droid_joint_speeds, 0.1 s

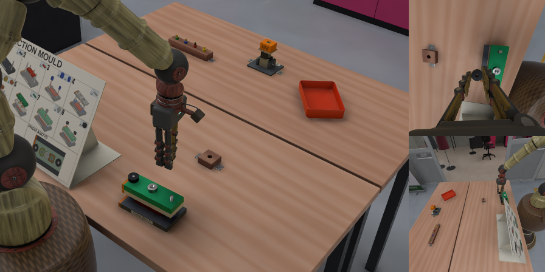R joints 7 -8 32 114 1 43 -123, 436 -43 144, 0 1 -100, -90 -44 0, 28. Torso joints 232. Base. Camera -245 -981 1100, 52 60 -61, 78 -62 5

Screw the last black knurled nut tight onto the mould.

[0.46, -0.05, 0.03, 0.10, -0.04, -0.02, -1.42, 1.00, 0.000, 0.000, 0.000, 0.00]
